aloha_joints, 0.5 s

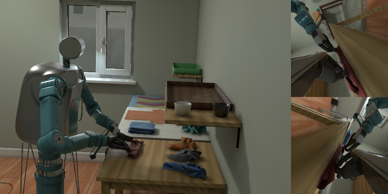R joints 27 52 -66 127 -41 -31 7, 455 -113 42, 93 -2 -37, 5 100 8, 0, tips 17 50 122, 22 61 125, 5 40 122. L joints 27 37 -65 122 -31 -35 -10, 462 38 43, 93 -1 -36, -2 100 -9, 0, tips 12 -43 124, 22 -48 125, 4 -49 125. Torso joints 224. Base. Camera 613 -1930 710, -4 98 -21, 100 4 4
[0.473, 0.650, -1.138, 2.132, -0.538, -0.606, -0.172, 0.00, 0.012, -0.043, 0.124, 0.022, -0.048, 0.125, 0.004, -0.049, 0.125, 0.475, 0.913, -1.159, 2.209, -0.710, -0.546, 0.128, 0.00, 0.017, 0.050, 0.122, 0.022, 0.061, 0.125, 0.005, 0.040, 0.122, 0.224, 0.000, 0.000, 0.000]

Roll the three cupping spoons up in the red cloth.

[0.442, 0.645, -1.129, 2.125, -0.586, -0.591, -0.164, 0.00, 0.018, -0.069, 0.112, 0.019, -0.031, 0.117, 0.005, -0.040, 0.121, 0.437, 0.904, -1.141, 2.196, -0.777, -0.534, 0.152, 0.00, 0.019, 0.068, 0.112, 0.020, 0.045, 0.119, 0.005, 0.038, 0.120, 0.224, 0.000, 0.000, 0.000]
